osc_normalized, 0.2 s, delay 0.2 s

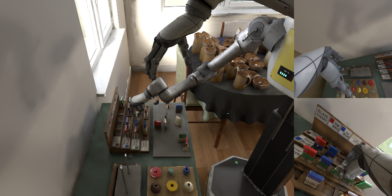R 638 -456 83, 9 -3 -100, 88 -47 9, 0, tips 16 38 135, 17 60 136, 7 48 68, -11 47 60. L 648 -89 599, 0 0 -100, -100 0 0, 104, tips 9 10 133, 25 -112 135, 6 -113 135, -11 -113 131. Base. Camera 898 336 888, -30 -71 -64, -91 41 -3

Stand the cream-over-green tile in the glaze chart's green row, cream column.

[0.000, 0.000, 0.000, 0.000, 0.000, 0.000, 0.89, -0.008, -0.030, 0.001, -0.006, 0.040, 0.000, 0.000, 0.000, 0.000, 0.000, 0.000, 0.000, 0.000, 0.000, 0.000, 0.000, 0.000, 0.000, -1.00, 0.000, 0.000, 0.000, 0.000, 0.000, 0.000, 0.000, 0.000, 0.000, 0.000, 0.000, 0.000, 0.000, 0.000, 0.000]
